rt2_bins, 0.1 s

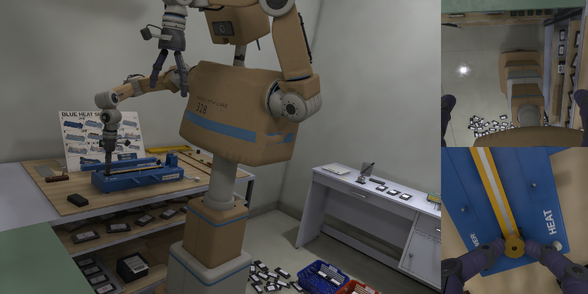R 257 -450 95, 1 0 -100, 36 93 0, 17, tips 0 -17 146, 0 16 146. L 342 59 524, 0 0 -100, 0 -100 0, 126, tips 0 75 146, 0 -74 147. Base. Camera 821 755 600, -69 -67 -25, -72 68 15

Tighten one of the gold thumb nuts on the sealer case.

0 128 128 128 128 128 85 250 128 128 128 128 128 128 128 128 128 128 128 128 0 128 128 128 128 128 128 128 128 128
